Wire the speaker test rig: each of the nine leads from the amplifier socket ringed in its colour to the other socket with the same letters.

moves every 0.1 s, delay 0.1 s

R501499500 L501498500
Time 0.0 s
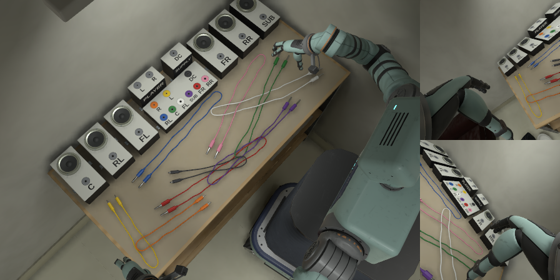C571 R563791422500600500416500555080t513490603i518589604m503590605e637794426 L455772258500600500583500445081t513510603i518411604m503411605e520771209

B498504498
B493513493
B486525486
L501500493 B480537480
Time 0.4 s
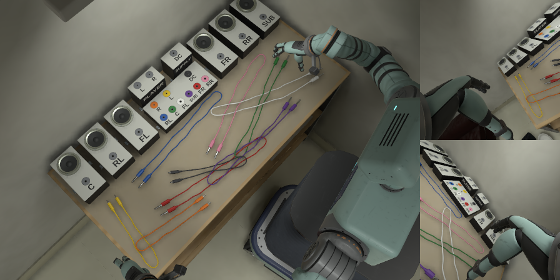C571 R564792421500600499417501556080t513490603i518589604m503590605e638794423 L454772258500600499583500444081t513510603i518411604m503411605e519771207

B476545475
B473550473
B472552472
B473550473
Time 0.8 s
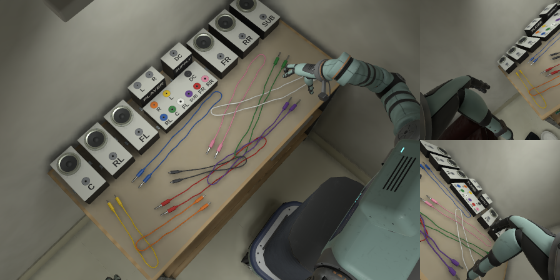C571 R570790399500600500422500562080t513490603i518589604m503590605e644794399 L448772245500600500578500438081t513510603i518411604m503411605e510771193

B477544476
B481536480
B487525486
B494512493
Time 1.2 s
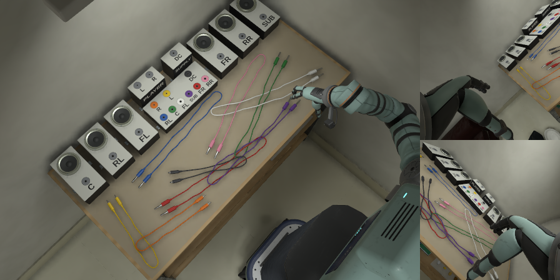C571 R574790380500600500426500568080t513490603i518589604m503590605e648794374 L442772236500600500574500432081t513510603i518411604m503411605e499771179

hold
hold
hold
hold
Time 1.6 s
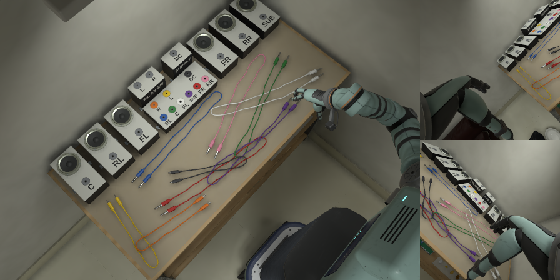C571 R575791381500600500427500568080t513490603i518589604m503590605e649794370 L441772237500600500573500432081t513510603i518411604m503411605e497771177

hold
hold
hold
hold
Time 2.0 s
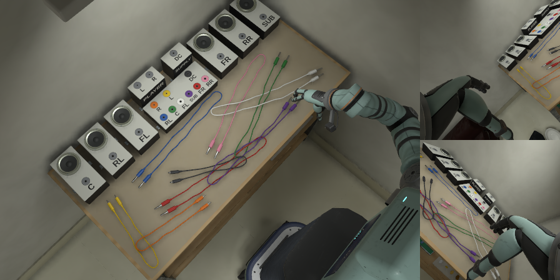C571 R575790379500600500427500568080t513490603i518589604m503590605e649794371 L441772236500600500573500432081t513510603i518411604m503411605e497771176

hold
R501502500e510489507 L501501500e502494494
R501509499e524474517 L501509499e505488486
R501516500500500500500e528470520 L501517499e505491484
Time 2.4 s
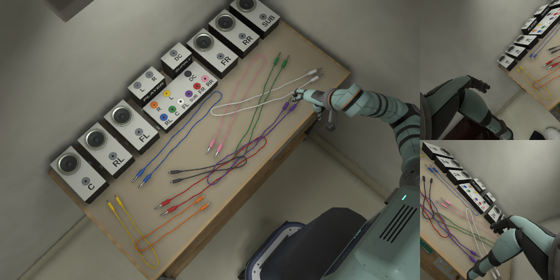C571 R575792380500600500427500568080t513490603i518589604m503590605e651792372 L441773236500600500573500432081t513510603i518411604m503411605e498770175

R501522501e524474517 L501522500500500500500e504498488
R501526501499500500500e519479512 L500526501e504505492
R501523501e512486509 L501523501e502510495
R501519500e508492507 L501519500500500500500e501513498
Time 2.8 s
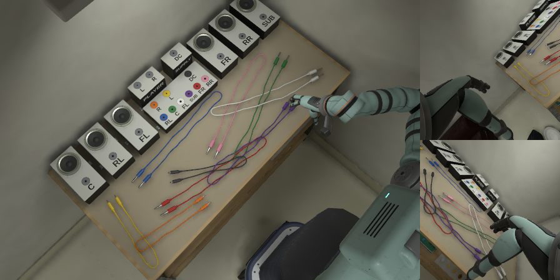C571 R575803380501600500427501568080t513490603i518589604m503590605e661781379 L441785237500600499573499432081t513510603i518411604m503411605e500769170

R501518499e505494506 L501517499e500515499
R501517499e504494505 L502516499e500516500
R502516499e503495504 L502516499e500516500
R502517500e503493503 L501517499e500517500
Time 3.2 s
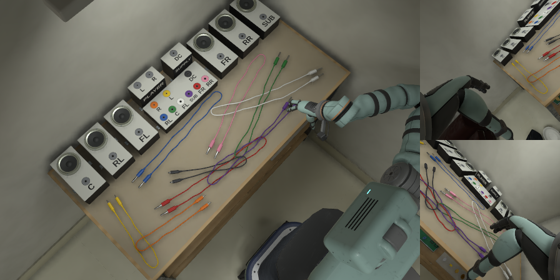C571 R575812380501600499427501568080t513490603i518589604m503590605e664778382 L441793237500600499573499432081t513510603i518411604m503411605e501776169

R501514499e502490502 L502514499e499518500
R501507499501500501500e502486500 L502507499501500500500e499513500
R502500499e502486498 L502500499e499504500
Le500498500
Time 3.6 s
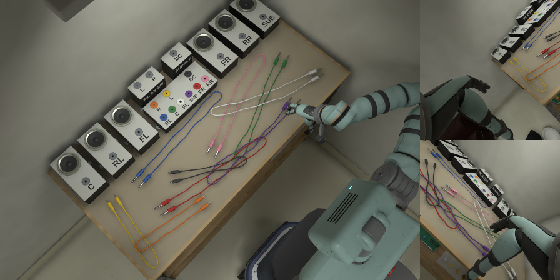C571 R575818380500600500427500568080t513490603i518589604m503590605e665773382 L441799237501600500573500432081t513510603i518411604m503411605e501784168

hold
L502499499
hold
hold
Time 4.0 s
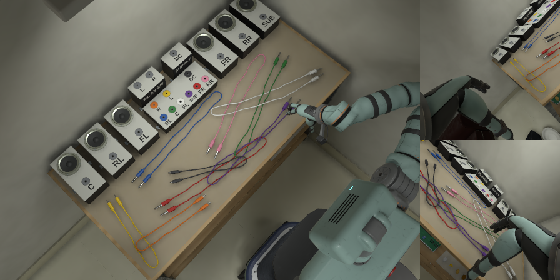C571 R575817380500600500427500568080t513490603i518589604m503590605e665771382 L442798236500600500573500432081t513510603i518411604m503411605e501783168

Li499500500m500508500
Li497500500m500529494
Li496500500m501547476
Li496500500m502543464
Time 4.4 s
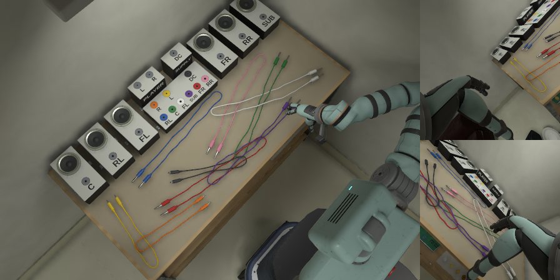C571 R575817380500600500427500568080t513490603i518589604m503590605e665771382 L441798236500600500573500432078t513510603i516411604m503428603e501783168

Lm502525466
hold
hold
Lm500501495
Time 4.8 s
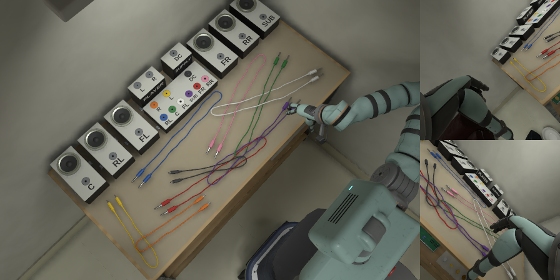C571 R575817380500600500427500568080t513490603i518589604m503590605e665771382 L441798236500600500573500432061t513510603i513412604m505463566e501783168

R501498501500499500500t500504501i500497501m500496500 L502500501t500497501i500504501
R498494505501497501500t500509501i500491501m500491500 L505502506501501499500t500496501i500505501
R494489510502495502500t500511501i500489501m500488500 L510505513503501498500t500496501i500505500
R490484518503491504500t500513500i500488500m500488500 L516509523505501496500t500495501i500502499
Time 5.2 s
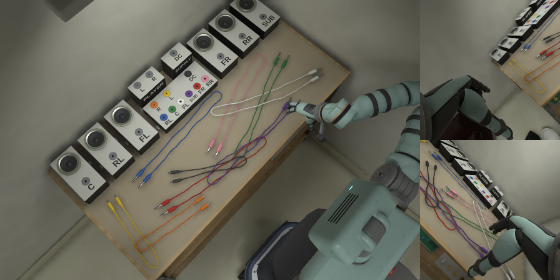C571 R574816382499600501425499566075t513495605i518583606m503584605e665770382 L443800238502600501573500431054t513508604i513419606m505464563e501783168

R486480524503487505500t500511500i500490500m500488500 L521513532506502494500i500498499
R484480528504485506500t500511500i500489500m500488500 L524516536507503493500t500493501i500501500m500500499
R483482530504485507500t500513500i500489500m500488500 L525517538508503493500t500498499i500496498m500499500
R483485531504485508500t500513500i500489500m500488500 L526518538508503493500t500498500i500496499
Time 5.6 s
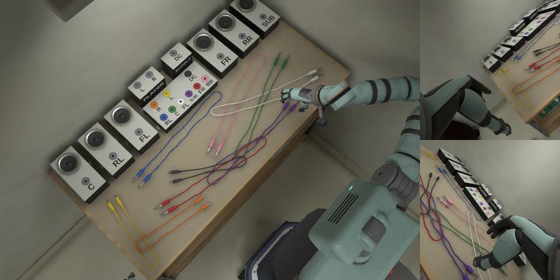C571 R567808393491599505414490550048t513509605i518569606m503569605e665771382 L452806253511599510570500429046t513502605i513424607m505464562e499783170

R483488530504485508500t500511500i500489500m500489500 L525520537507503493500t500502500i500491498
R484489528503486507500t500503500i500494500m500495500 L524523536507503493500t500500499i500496498
R486490524503487506500t500503500i500495500m500496500 L524524536508502493500t500493500i500501500m500500499
R490493517502491505500i500497499e492512504 L524525535508502492500t500486501i500510502m500500497e485500516
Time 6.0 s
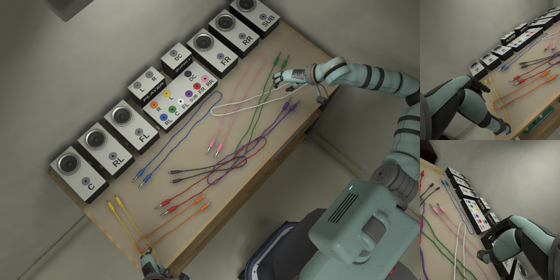C571 R559803406479598505407479529026t513519605i518558606m504558605e661781385 L463816270521596519567500426049t513502605i513419606m505463562e495780174

R494495510502495503500t500500499i500498500m500499500e489514504 L523526534507503492500t500502500i500500499m500501500e483512519
R498497504501498501500t500502500i500500499 L522525533507503493500t500500501i500502500e484529521
Ri500501500 L523525534507502493500t500496500i500507500m500500499e487543522
R501498499 L523525534506502493500t500486500i500513500m500500497
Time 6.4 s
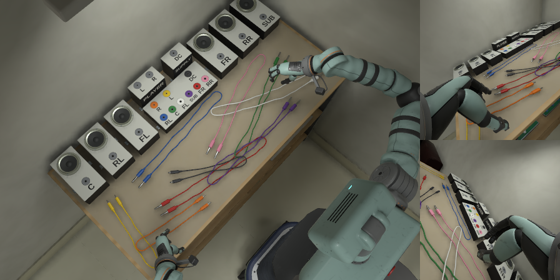C571 R556801410475597505406475522023t513521604i518556605m504557605e657786386 L473828286533590527565500424041t513498605i513425607m505464562e488785181

L522524532506502494500i500509499
L520523531506502494500i500504499m500500497
L519522529505502494500m500500497
L518521527505502494500
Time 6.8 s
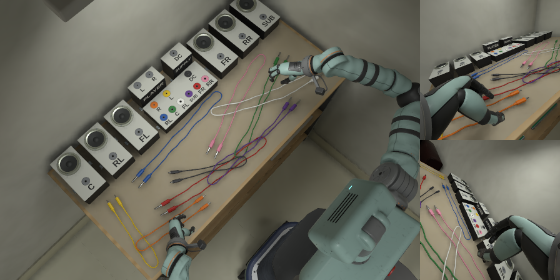C571 R556801410475597506406475522022t513522605i518557605m504557605e657786386 L482839300542584533562500422022t513484605i513437607m505463558e485804192

L516518523505502495500t500518498i499482497m500500505
L511512516503501497500m500500505
L507507509502500499500t500516499m500500505
L504503503501500499500
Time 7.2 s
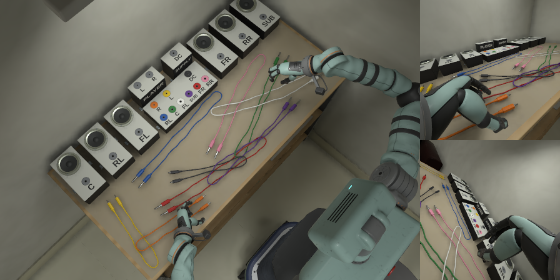C571 R556801410475597506406475522022t513522605i518557605m504557605e657786386 L488846310548579537560500420043t513498604i513422605m505464561e487816200

hold
hold
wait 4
R501497498 L500497499
L500497498
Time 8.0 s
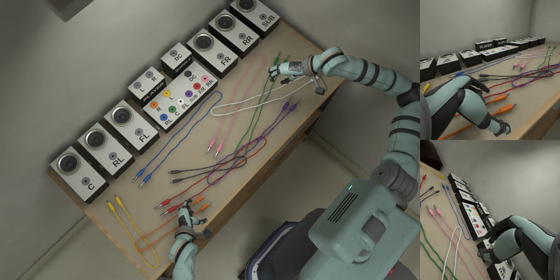C571 R556801410475597505406475522022t513522605i518557605m504557605e657786386 L488847310549579537560500420049t513502604i512419604m505464562e487818201

R501497499
hold
hold
L502499499
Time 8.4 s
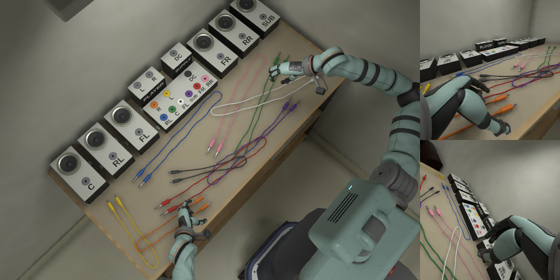C571 R556801410475597505406475522022t513522605i518557605m504557605e657786386 L488846310549579537560500420049t513502604i512419604m505464562e487817201

L506499499498500498500
L511500498495500496500
L516501497492500495500
L519503497491500494500
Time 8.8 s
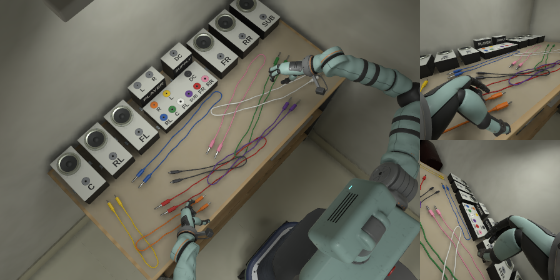C571 R556801410475597506406475522022t513522605i518557605m504557605e657786386 L492847309552579533560493420049t513502604i512419604m505464562e487817201

L515506497493499495500
L508508499496500497500
L502508500
L498507502500500500500
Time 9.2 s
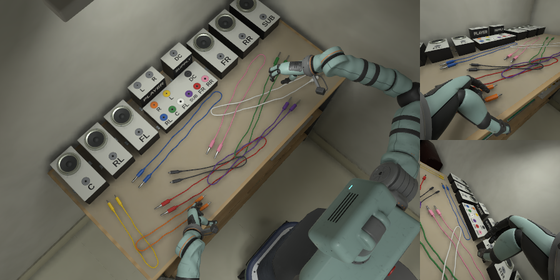C571 R556801410475597505406475522022t513522605i518557605m504557605e657786386 L497850309557578526560483422049t513502604i512419604m505464562e485817204

L494504506
L492501510e499507512
L493499510
L495498507
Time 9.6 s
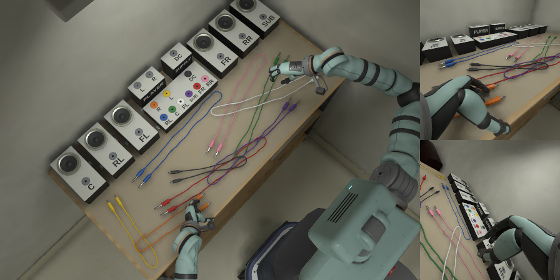C571 R556801410475597505406475522022t513522605i518557605m504557605e657786386 L494852312557578526560483422049t513502604i512419604m505464562e486819207

hold
hold
hold
hold
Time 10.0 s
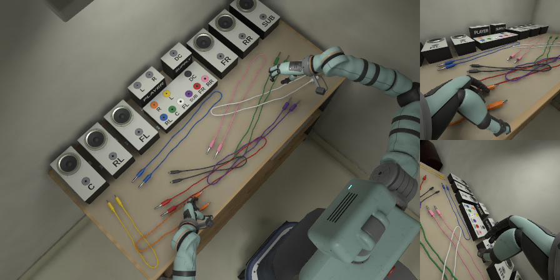C571 R556801410475597506406475522022t513522605i518557605m504557605e657786386 L493852313557578526560483422049t513502604i512419604m505464562e485819209

L500499500t500497496i500506493
L500500500t500491490i501511487
L501500499501500501500t500489487i501511488
L501500499502500501500t500489489i501510492
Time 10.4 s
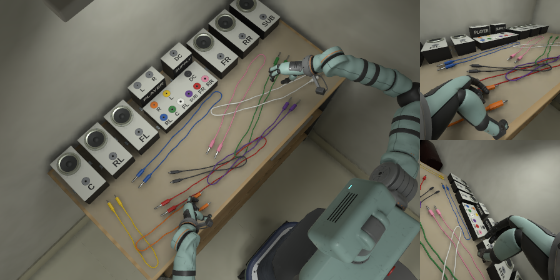C571 R556801410475597505406475522022t513522605i518557605m504557605e657786386 L493853314557578526560483422038t513496599i513429596m505464562e485820209

L501500499t500490494i501510498
L501500499501500501500t501490498i501511500
L501500499501500501500t501490499i500505500
L501500500501500501500t500497500i500504500
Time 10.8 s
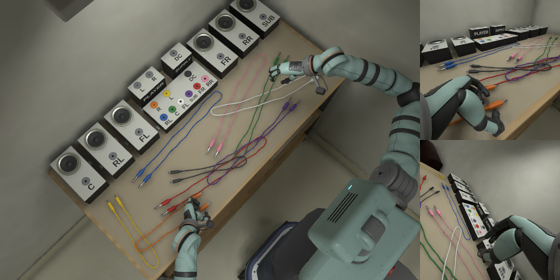C571 R556801410475597505406475522022t513522605i518557605m504557605e657786386 L493853314556578528560486421020t514484591i514440592m505464562e486820208

L501500500502500501500
L501500499
L502500499501500501500t500498500i500501500
L502501499501500501500
